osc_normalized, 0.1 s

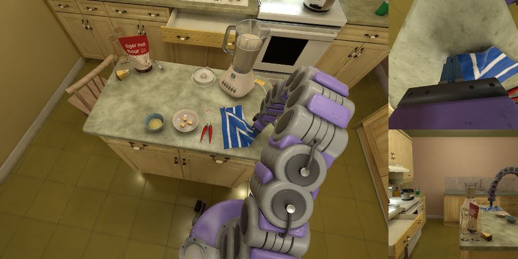R 560 -5 969, -2 0 -100, -90 45 1, 2. Base. Camera 38 162 1784, 46 16 -87, 32 -95 0

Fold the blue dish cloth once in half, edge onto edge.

[-0.043, 0.060, 0.077, 0.002, -0.004, -0.074, 0.99, 0.000, 0.000, 0.000]
